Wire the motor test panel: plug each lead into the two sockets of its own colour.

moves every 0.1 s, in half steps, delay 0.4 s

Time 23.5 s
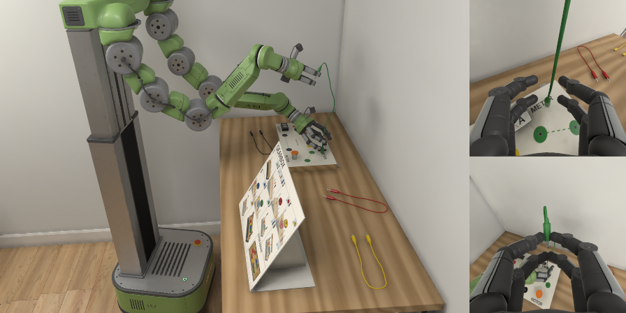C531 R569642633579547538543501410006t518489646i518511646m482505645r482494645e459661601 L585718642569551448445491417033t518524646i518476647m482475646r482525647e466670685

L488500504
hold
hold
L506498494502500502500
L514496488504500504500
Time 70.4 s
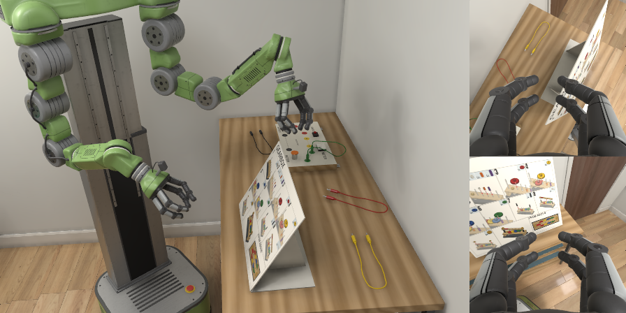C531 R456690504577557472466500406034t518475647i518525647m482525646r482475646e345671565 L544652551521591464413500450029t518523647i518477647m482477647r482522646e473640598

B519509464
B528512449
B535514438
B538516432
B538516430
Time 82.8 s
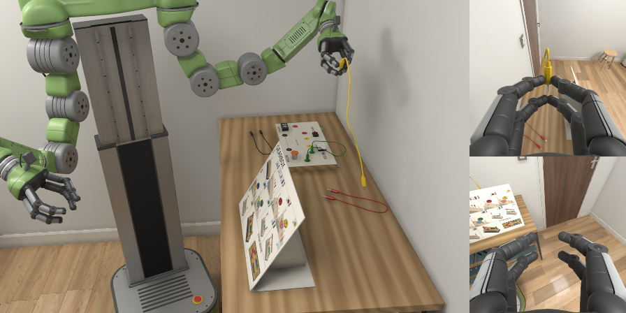C531 R395650457580553473468500405034t518475647i518525647m482525646r482475646e355662534 L576610573507546412400500492006t518511646i518489646m482495646r482506645e508623614

B474504531
B459505547
R488484530 B448505558
B443505563
B444505563
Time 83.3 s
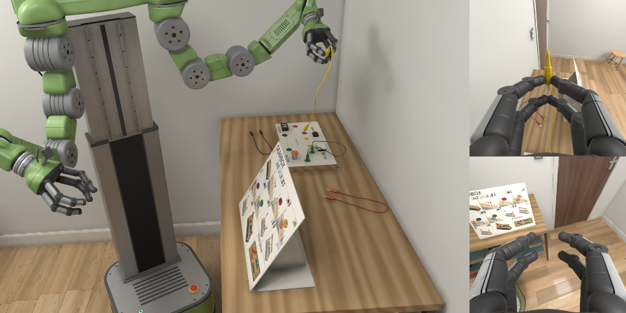C531 R403652464583553481477501403034t518475647i518525647m482525646r482475646e355662540 L571610596516547413402500482006t518511646i518489646m482495646r482506645e500623634

B452505556
B463504543
B478502527
hold
hold
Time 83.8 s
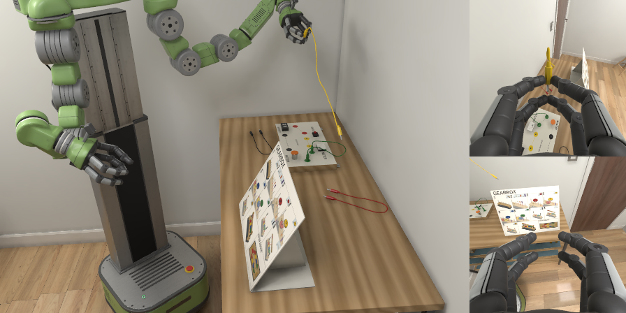C531 R419650493585553496496500400034t518475647i518525647m482525646r482475646e359662558 L560610655532546417407500464006t518511646i518489646m482495646r482506645e481623680

hold
hold
hold
hold
hold
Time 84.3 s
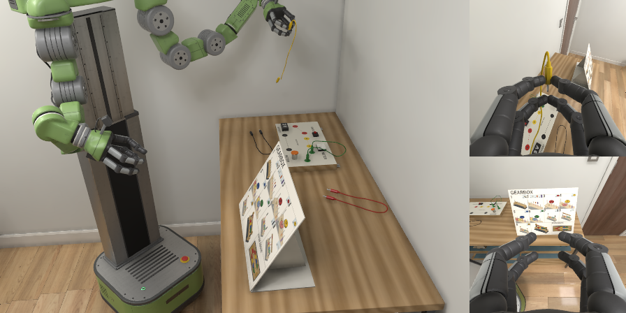C531 R427651507585553506507500400034t518475647i518525647m482525646r482475646e360662565 L549610683540547421411500454006t518511646i518489646m482495646r482506645e471623697

hold
hold
hold
hold
hold
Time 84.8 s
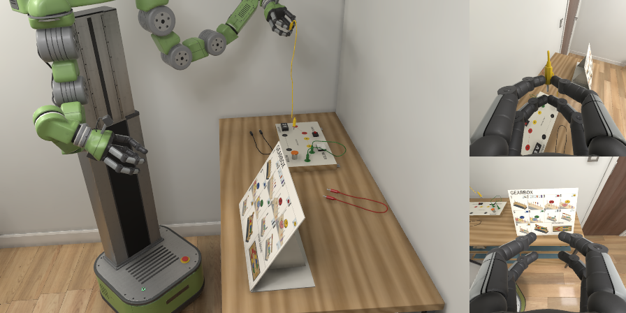C531 R427651508585553506507500400034t518475647i518525647m482525646r482475646e359662565 L549610684540547421411500454006t518511646i518489646m482495646r482506645e470623697

hold
hold
hold
hold
hold
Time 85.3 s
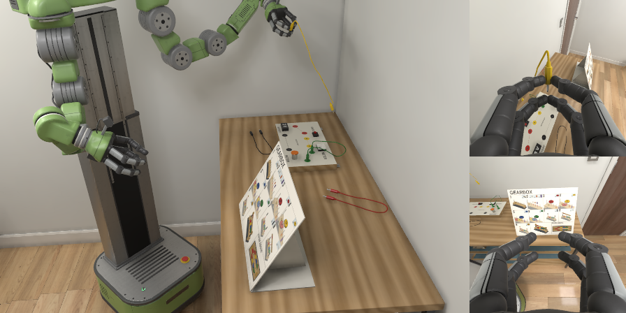C531 R427652507585553506507500400034t518475647i518525647m482525646r482475646e360662565 L550610683540547421411500454006t518511646i518489646m482495646r482506645e471623697

hold
hold
hold
Lt500489495i499515493
hold
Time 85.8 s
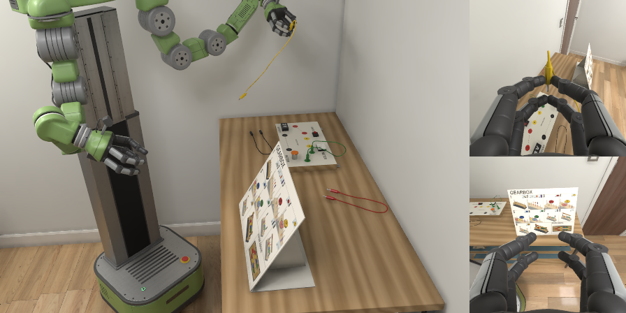C531 R427651507585553506507500400034t518475647i518525647m482525646r482475646e360662565 L550610683540547421411500454006t518511646i518489646m482495646r482506645e471623697

hold
hold
hold
hold
L496498498
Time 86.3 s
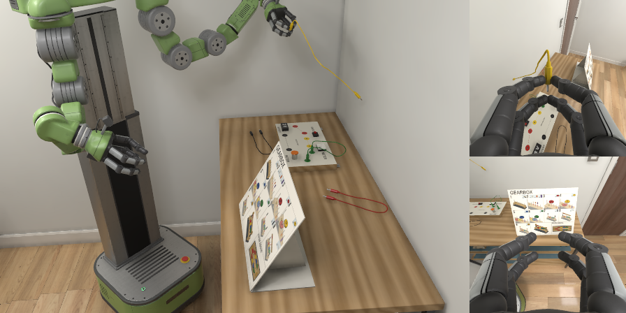C531 R427651508585553506507500400034t518475647i518525647m482525646r482475646e360662565 L550610683540547421411500454006t518511646i518489646m482495646r482506645e471623697

L496498496 B500500501
L496498494 B500500502
L496498492500502500500 B500501503
L498498490 B501501504
L498498490500502500500 B501501505
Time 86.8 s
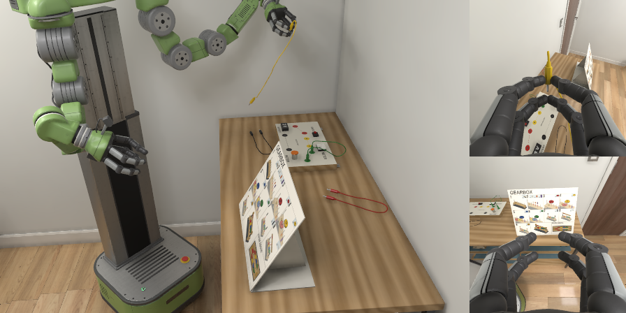C531 R427651507585553506507500400034t518475647i518525647m482525646r482475646e360662565 L550610683540547421411500454006t518511646i518489646m482495646r482506645e471623697

L498498486500502500500 B501501506
L498498482500504500500 B501501507
L496498482 B501501508
L496498480500504500500 B501501508
L496496478 B501502509
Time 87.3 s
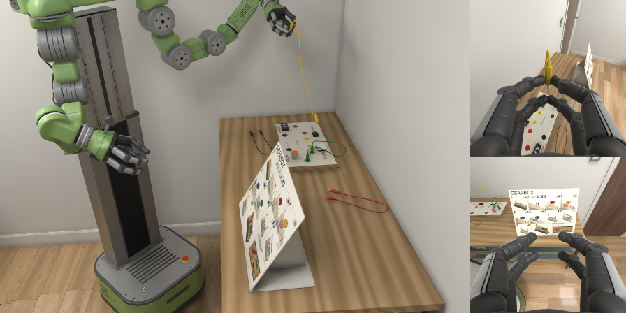C531 R429651508584553507508500400034t518475647i518525647m482525646r482475646e361662565 L550610683540547422411500454006t518511646i518489646m482495646r482506645e471623697

L498496474500504498500 B502502510
L500498472500504498500 B502502511
L500498472498506500500 B502502512
L498498470498506500500 B502502513
L498498466500506500500 B502502513
